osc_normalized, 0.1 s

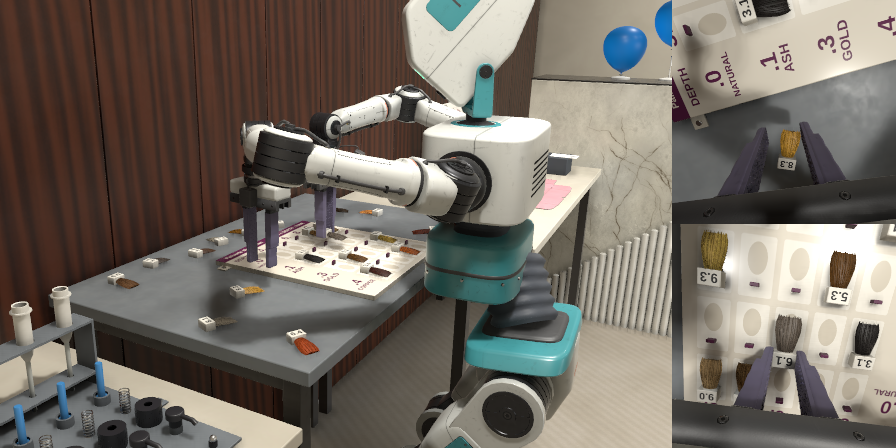R 438 -47 43, 0 0 -100, 6 100 0, 29. L 446 231 57, 0 0 -100, -98 18 0, 43. Base. Camera -259 1323 524, 42 -86 -29, -90 -44 1

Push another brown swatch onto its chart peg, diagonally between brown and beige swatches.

[-0.006, 0.007, -0.005, 0.000, 0.000, 0.000, 0.75, 0.031, 0.103, -0.034, -0.013, 0.003, -0.107, 0.32, 0.000, 0.000, 0.000]
